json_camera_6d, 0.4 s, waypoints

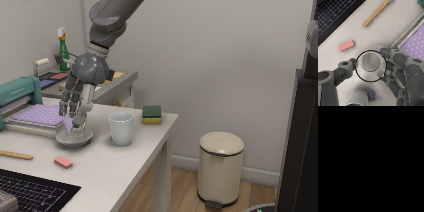R -236 22 887, -37 91 19, -38 -33 86, 58, tips 0 -42 176, 30 27 178, 0 39 178, -30 28 178. Camera 448, 0 -93 -37
{"arm": {"position": [-0.236, 0.022, 0.887], "rotation": [-0.847, -0.243, -0.472, -0.384, -0.334, 0.861], "gripper": 0.058, "thumb": [0.000, -0.042, 0.176], "index": [0.030, 0.027, 0.178], "middle": [0.000, 0.039, 0.178], "ring": [-0.030, 0.028, 0.178]}}

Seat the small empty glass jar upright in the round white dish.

{"arm": {"position": [-0.246, 0.022, 0.915], "rotation": [-0.863, -0.271, -0.427, -0.326, -0.347, 0.879], "gripper": 0.043, "thumb": [0.000, -0.032, 0.174], "index": [0.030, 0.021, 0.177], "middle": [0.000, 0.035, 0.177], "ring": [-0.030, 0.022, 0.177]}}
